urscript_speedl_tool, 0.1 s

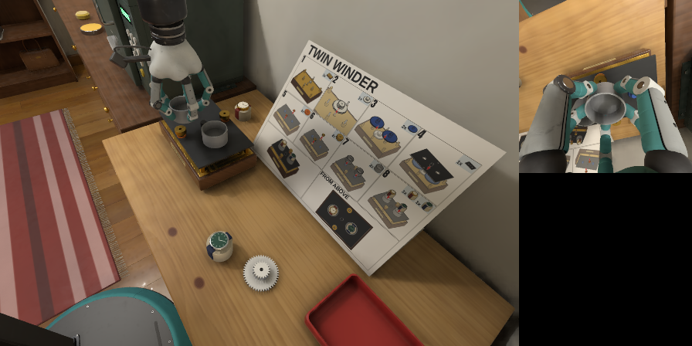R -152 357 496, 0 100 1, 61 -1 79, 52, tips 0 -34 146, 32 -10 146, 20 27 146, -20 27 146, -33 -10 146. Camera 505, 4 76 65, 100 -5 0

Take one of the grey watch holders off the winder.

speedl(in_tool([-0.140, -0.199, -0.013, 0.00, 0.00, 0.00]), a=5)
rq_move(196)
set_thumb([0.000, 0.000, 0.000])
set_index([0.000, 0.000, 0.000])
set_middle([0.000, 0.000, 0.000])
set_ring([0.000, 0.000, 0.000])
set_little([0.000, 0.000, 0.000])
